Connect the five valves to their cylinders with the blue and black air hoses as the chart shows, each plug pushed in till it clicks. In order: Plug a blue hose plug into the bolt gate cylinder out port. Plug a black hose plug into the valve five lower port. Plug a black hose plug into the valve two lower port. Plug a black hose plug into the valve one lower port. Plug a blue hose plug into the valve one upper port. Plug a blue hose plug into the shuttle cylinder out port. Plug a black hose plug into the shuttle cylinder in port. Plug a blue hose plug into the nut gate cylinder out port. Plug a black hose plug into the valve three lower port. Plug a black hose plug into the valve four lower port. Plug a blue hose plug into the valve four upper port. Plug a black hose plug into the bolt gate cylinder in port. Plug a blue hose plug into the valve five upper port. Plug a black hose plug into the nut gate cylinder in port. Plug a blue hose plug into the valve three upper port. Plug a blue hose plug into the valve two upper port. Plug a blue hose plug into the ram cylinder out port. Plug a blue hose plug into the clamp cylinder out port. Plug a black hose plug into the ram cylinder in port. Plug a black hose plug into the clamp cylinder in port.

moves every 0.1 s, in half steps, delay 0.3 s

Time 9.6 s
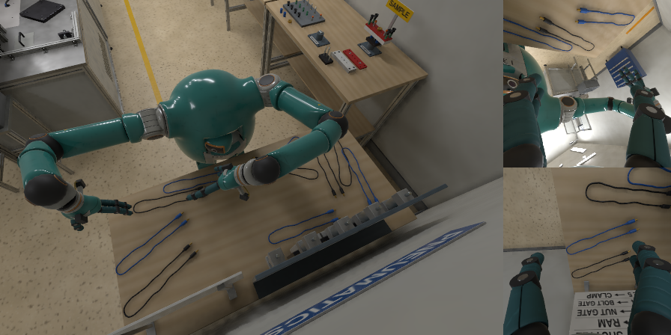C562 R394678295500600501592500540126t500425646i512574647m488574647e348652343 L472659319417555510464461415126t500575645i512426647m488426647e577641363

L529436432551442551500e530496530
L545448423551440549500e530496532
L561462418551438547500e528496532
L580484413553436546500e528500532
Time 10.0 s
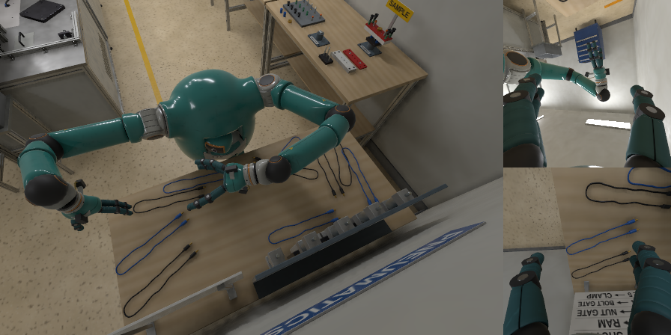C562 R394678295500600501592500540126t500425646i512574647m488574647e348652343 L471645311403523490506484401126t500575645i512426647m488426647e582640368

L596504414557434542500
L611526423560432540500
L622548436560432538500e526498536
L629570452560432534500e524502534
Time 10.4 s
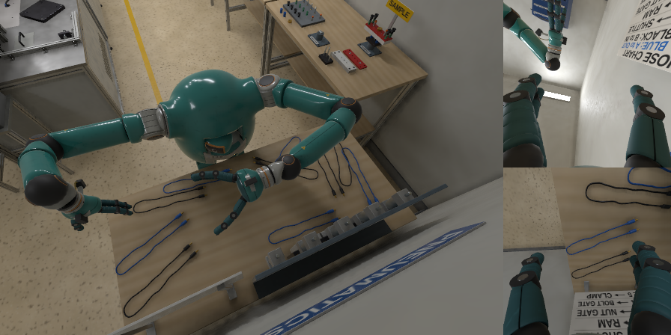C562 R394678296500600501592500540126t500425646i512574647m488574647e348652343 L484636292413501451547531417126t500575645i512426647m488426647e588639374

L632586471560432528500e522500533
L633598495561432524500e520496535
L637620513563432522500t500509497e518498533
L637634527563434520500t500519494
